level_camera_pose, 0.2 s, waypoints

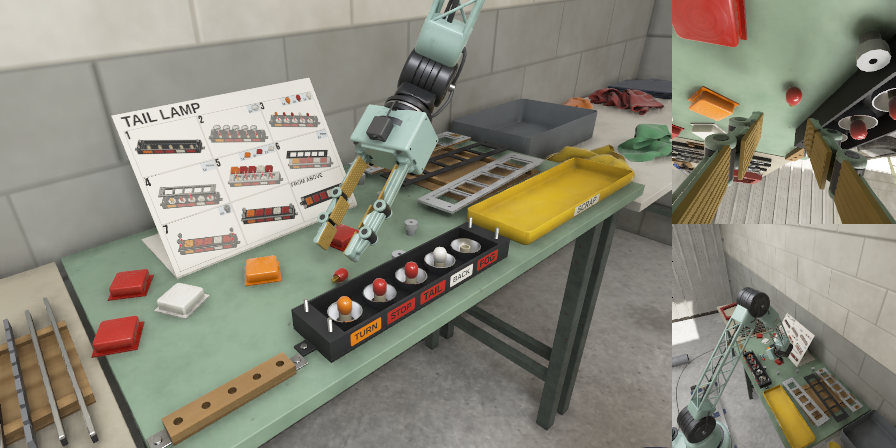R -11 375 660, -50 64 -59, 76 0 -64, 53. Base. Camera 444, -2 46 89, 100 5 0
R497594415450564441576500436053 B500500500

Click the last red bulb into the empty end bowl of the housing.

R498596414451564441578500437040
